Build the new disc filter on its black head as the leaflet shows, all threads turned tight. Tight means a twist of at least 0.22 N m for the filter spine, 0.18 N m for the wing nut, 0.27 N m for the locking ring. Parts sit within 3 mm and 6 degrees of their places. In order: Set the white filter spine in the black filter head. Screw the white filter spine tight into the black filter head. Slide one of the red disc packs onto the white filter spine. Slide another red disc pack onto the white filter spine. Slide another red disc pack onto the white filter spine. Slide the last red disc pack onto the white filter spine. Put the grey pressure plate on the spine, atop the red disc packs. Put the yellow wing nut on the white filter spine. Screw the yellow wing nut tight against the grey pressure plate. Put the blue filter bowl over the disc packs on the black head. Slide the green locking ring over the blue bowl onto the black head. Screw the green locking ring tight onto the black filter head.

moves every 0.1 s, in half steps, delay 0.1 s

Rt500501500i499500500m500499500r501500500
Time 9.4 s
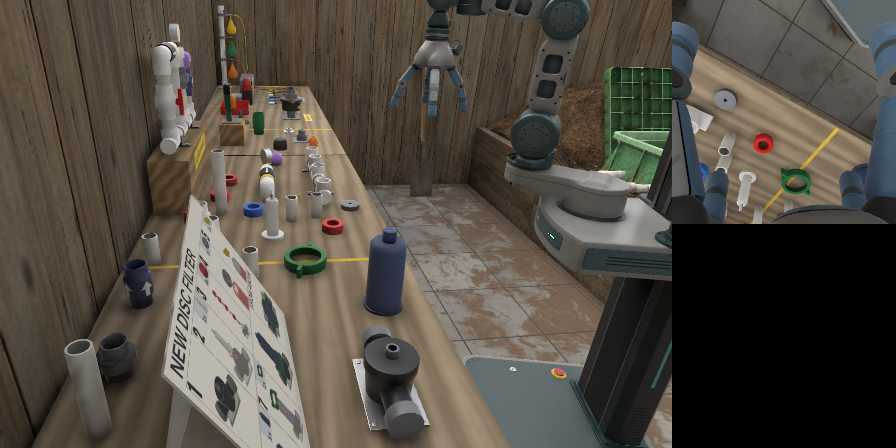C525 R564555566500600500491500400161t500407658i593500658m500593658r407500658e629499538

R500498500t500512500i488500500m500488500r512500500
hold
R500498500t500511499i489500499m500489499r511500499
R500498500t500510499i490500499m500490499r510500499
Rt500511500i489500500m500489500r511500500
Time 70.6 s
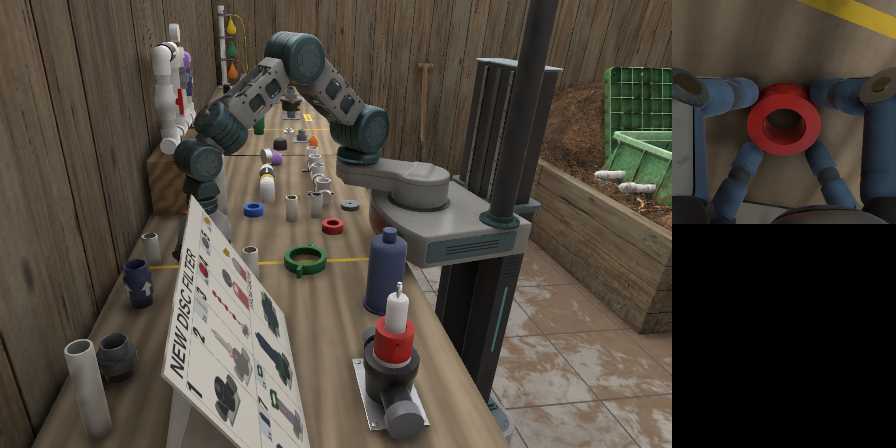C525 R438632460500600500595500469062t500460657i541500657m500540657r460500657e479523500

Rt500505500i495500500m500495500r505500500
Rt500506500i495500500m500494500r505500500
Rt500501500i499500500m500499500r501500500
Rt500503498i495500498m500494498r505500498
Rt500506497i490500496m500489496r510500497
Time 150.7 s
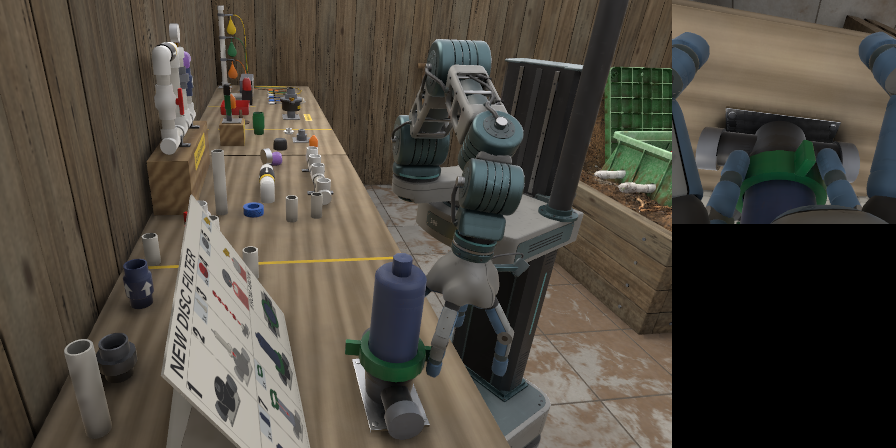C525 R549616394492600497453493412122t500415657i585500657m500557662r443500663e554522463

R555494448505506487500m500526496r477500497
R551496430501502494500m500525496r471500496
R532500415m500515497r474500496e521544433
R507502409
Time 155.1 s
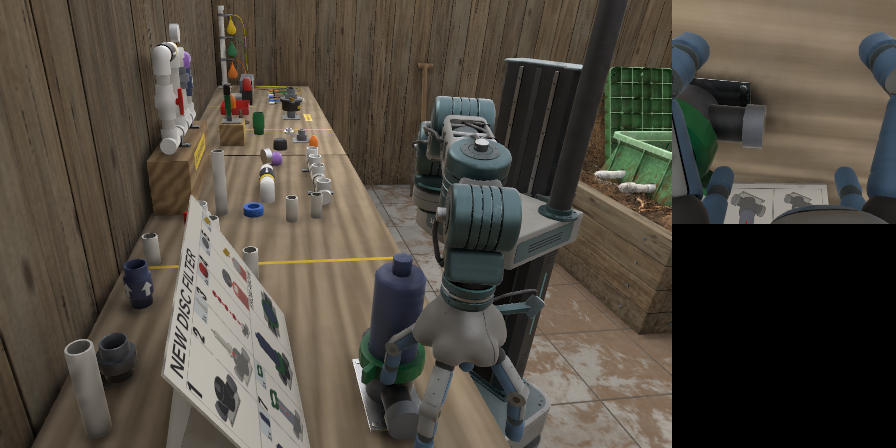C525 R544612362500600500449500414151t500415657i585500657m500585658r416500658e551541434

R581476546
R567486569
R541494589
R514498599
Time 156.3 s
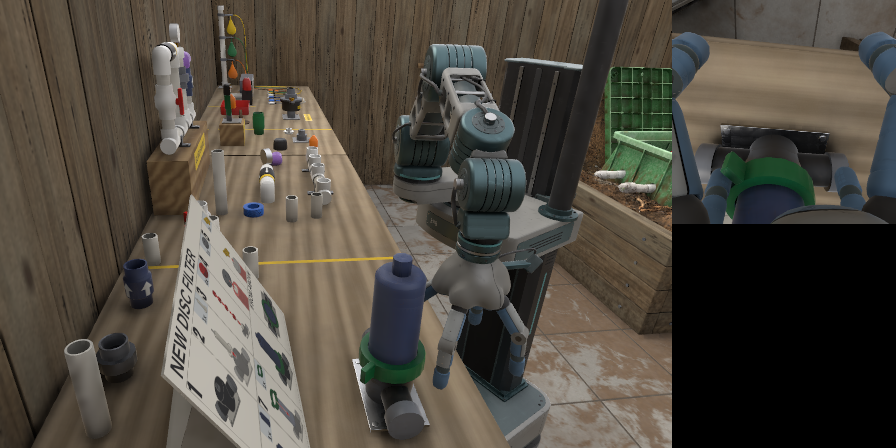C525 R553615392500600500448500414151t500415657i585500657m500585658r413500657e551523460

R540502415e527542435
R516500403r503500501e520554421
R482500402r502500501e508554420
R452502413r502500501
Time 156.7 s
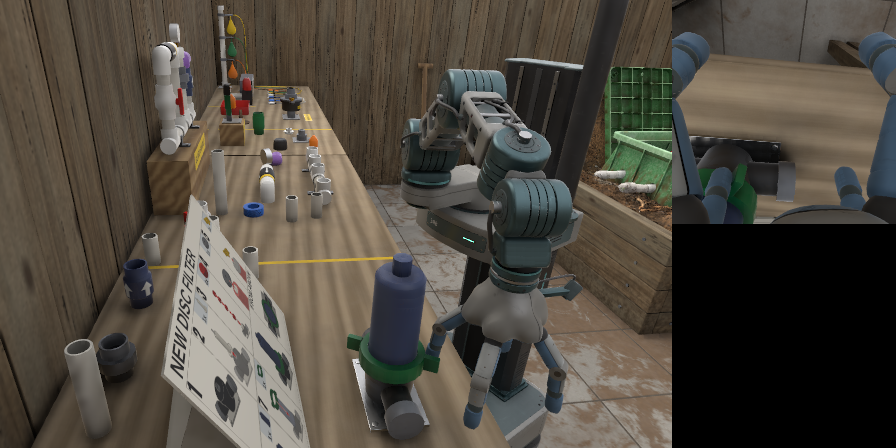C525 R559615374500600501448501414151t500415657i585500657m500585658r414500657e557532446

R423500437
R408500464r502500500
R404500494
R420500515
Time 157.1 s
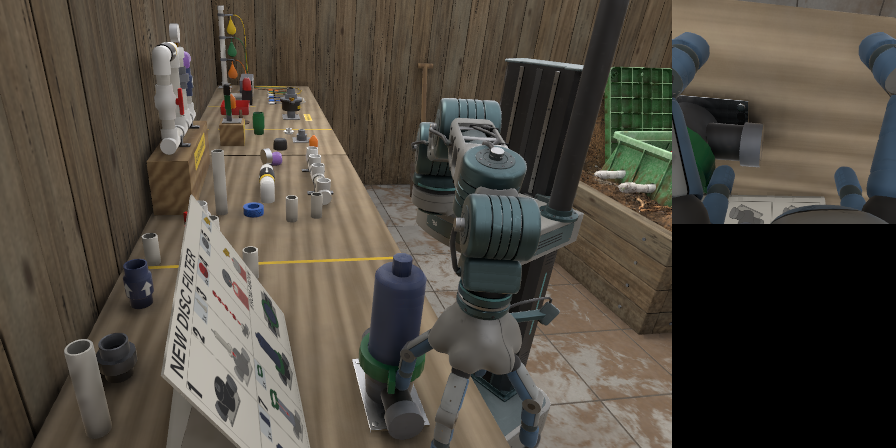C525 R544616363500600501449501414151t500415657i585500657m500585658r418500658e553541434

R452500517r498500499
R483498508r496500499
Rr496500499
Rr496500499
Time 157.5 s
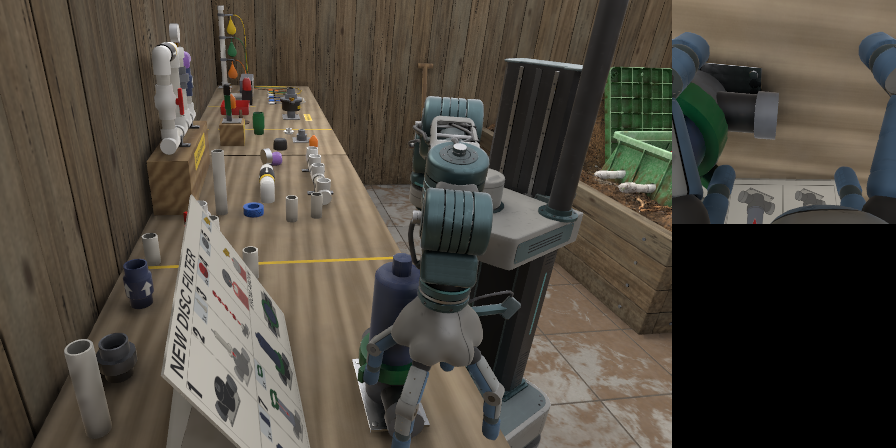C525 R535616365500600500449500414151t500415657i585500657m500585658r418500658e548541436

Rr496500499
R518494492
R549482479r496500499
R579472481r499500500
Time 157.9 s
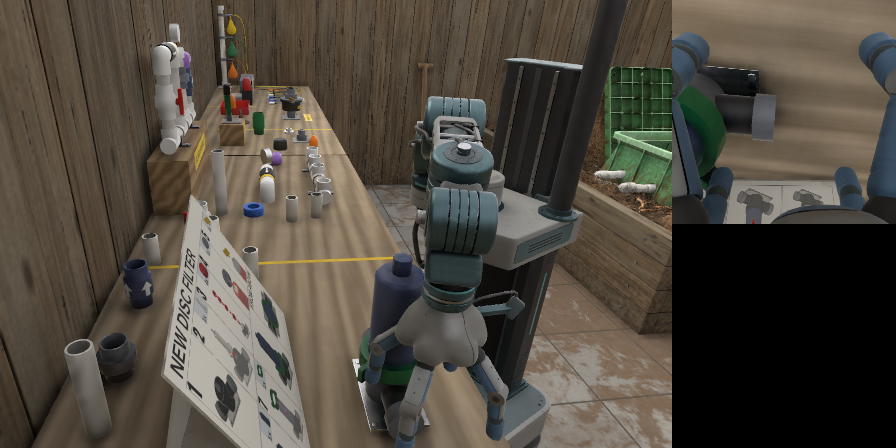C525 R537615364500600500448500414151t500415657i585500657m500585658r414500657e548541436

R595468499r501500500e544478507
R589472533e532460535
R575482561e519452556
R551492585
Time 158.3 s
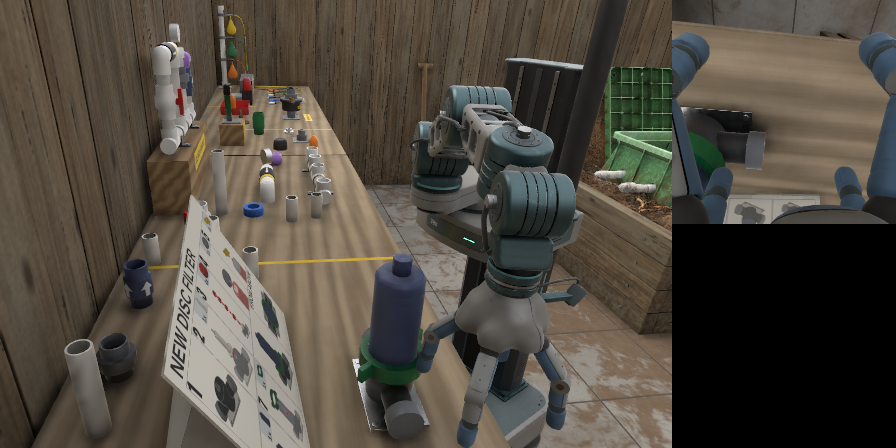C525 R556609367500600500449500414151t500415657i585500657m500585658r415500657e557537437

R524498601
R488500602
R458500591
R450508566
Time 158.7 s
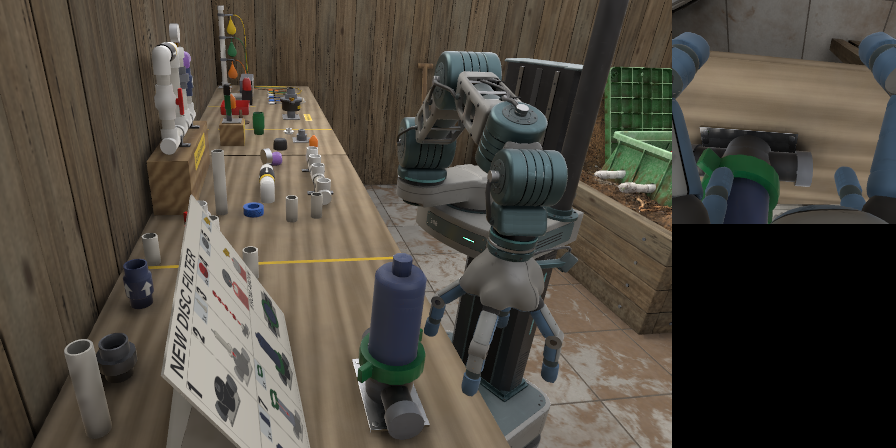C525 R558609386499600499449499414151t500415657i585500657m500585658r415500657e556525454

R460522537
R483532510
R504536493
R528526470
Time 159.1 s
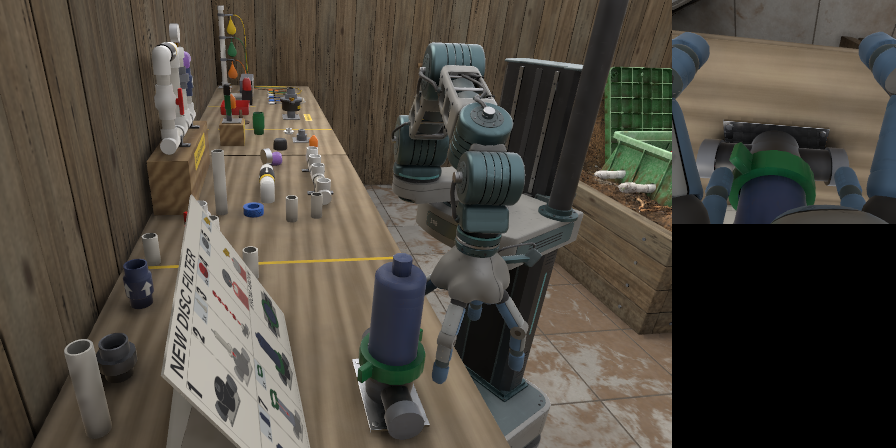C525 R552613393500600500449500414151t500415657i585500657m500585658r415500657e551523461

R546512442
R543504414r502500501
R519502400
R480500400r502500501
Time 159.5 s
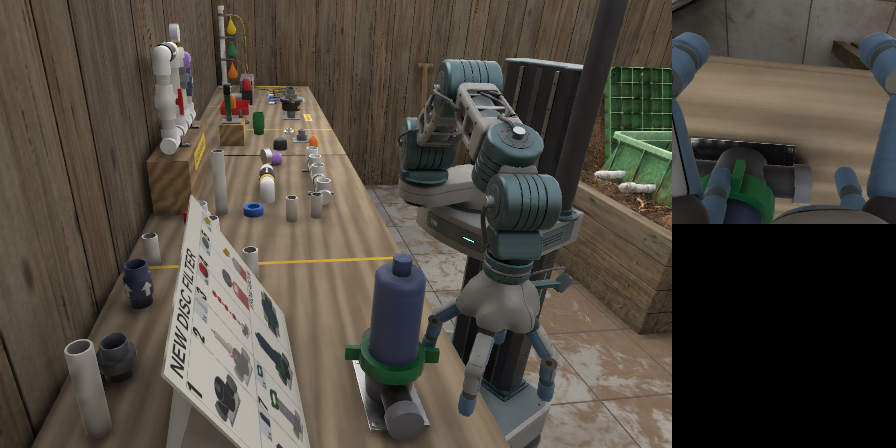C525 R560616380500600500448500414151t500415657i585500657m500585658r414500657e556528451

R449500410
R434500436r502500501e482552448
R435500465e477540469
R449498483
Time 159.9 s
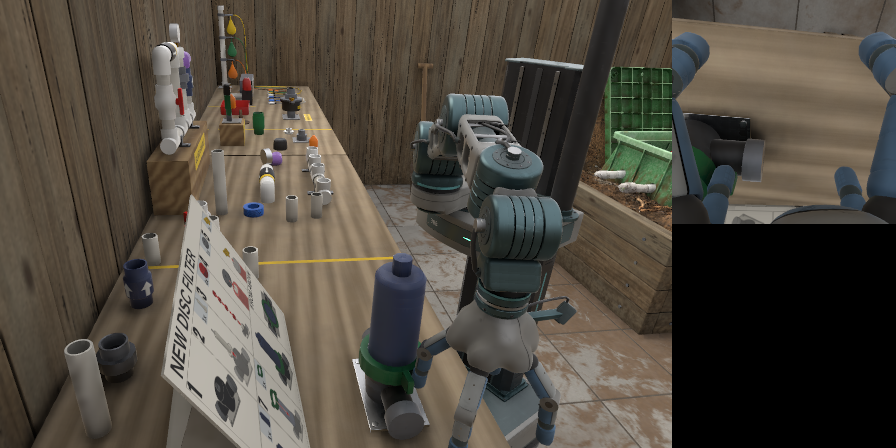C525 R551616364500600501448501414151t500415657i585500657m500585658r419500659e556540435

R471500493r495500499
Rr489500497
R486500498r486500497
Rr484500496
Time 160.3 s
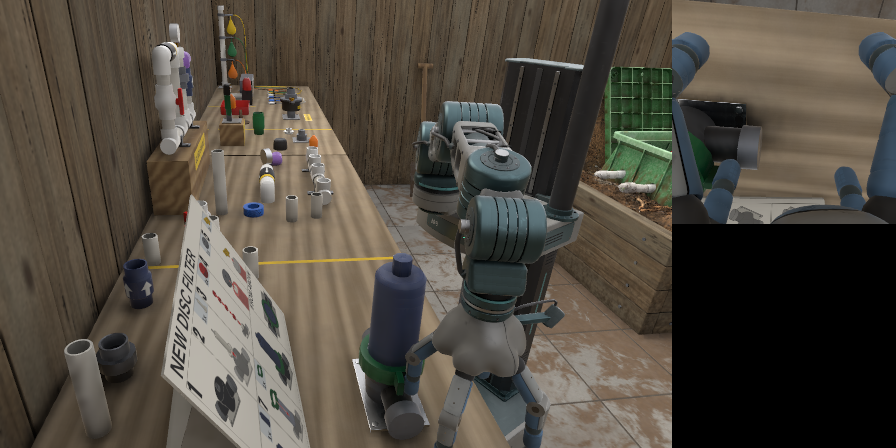C525 R547616363500600501447501415151t500415657i585500657m500585658r426500660e554543433

R490500498r482500495
R507494496r480500494
R520482493r478500493
R520456495r480500493
R512430501t500493500i507500500m500507500r478500493
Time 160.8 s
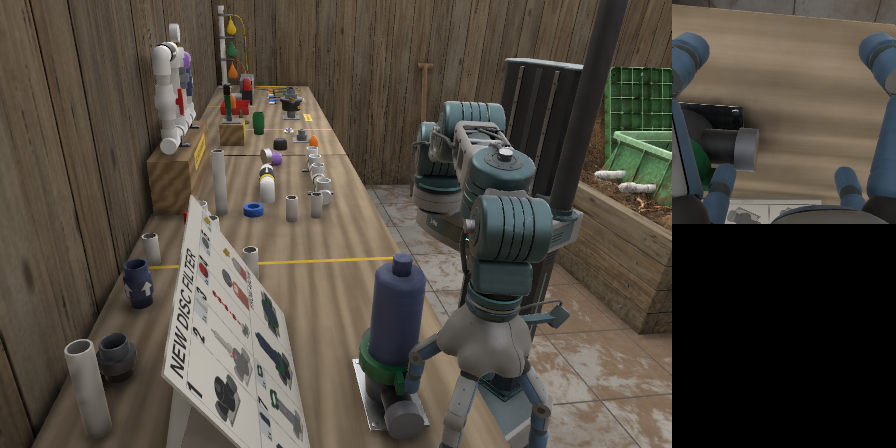C525 R549615361500600500447500415151t500415657i585500657m500585658r416500658e555542433

R509404506t500491500i509500500m500509500r482500495
R515388508r499500502
R524382510r508500505
R528384511r511500505e552432505
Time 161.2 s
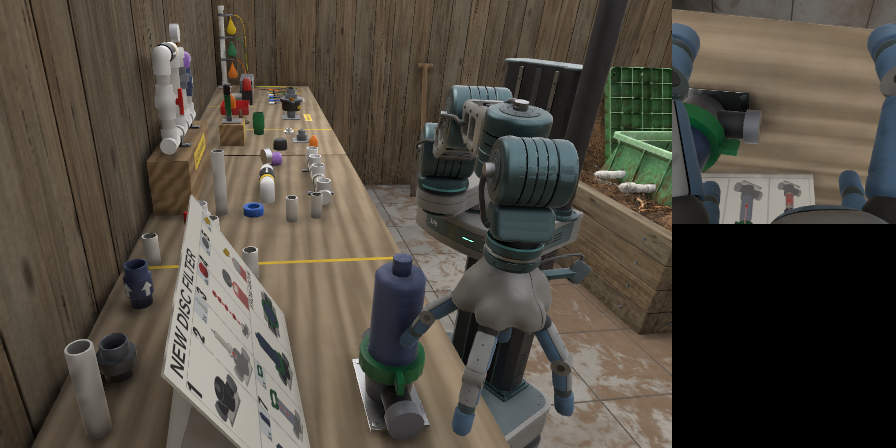C525 R551597362500600500448500414161t500407657i593500657m500593658r396500652e557535434

R533386517e567424505
R541392519e561446505
R534416521e536476503
R519438515
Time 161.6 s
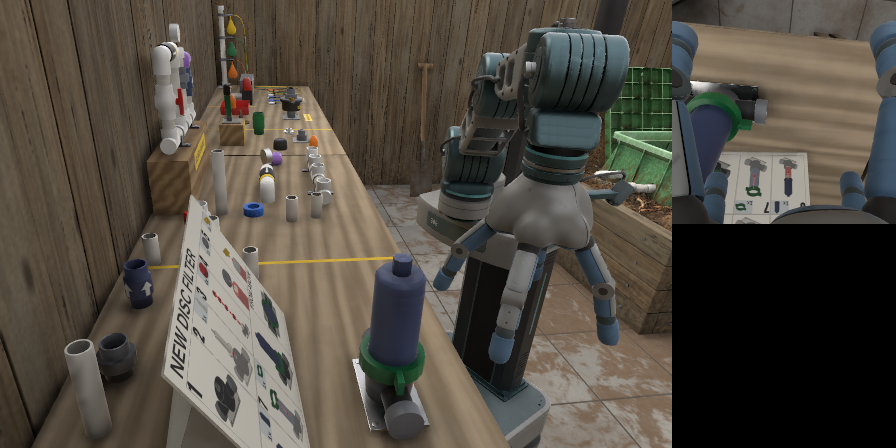C525 R559573365500600499449500414161t500406657i594500657m500594658r406500657e569523435

R508468508
hold
hold
hold
